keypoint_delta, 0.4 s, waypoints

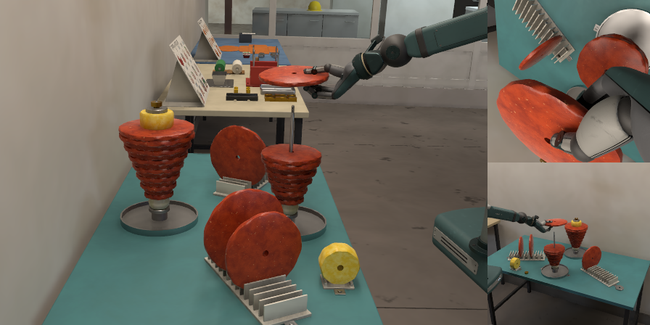R 170 250 1460, -92 -12 38, -4 98 20, 7, tips 15 35 124, 18 58 125, 3 57 125. Base. Camera 665, 1 31 95, 100 -2 0

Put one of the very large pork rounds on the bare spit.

R499548486500506503500492499t501530486i502478490m501490495 B500500500
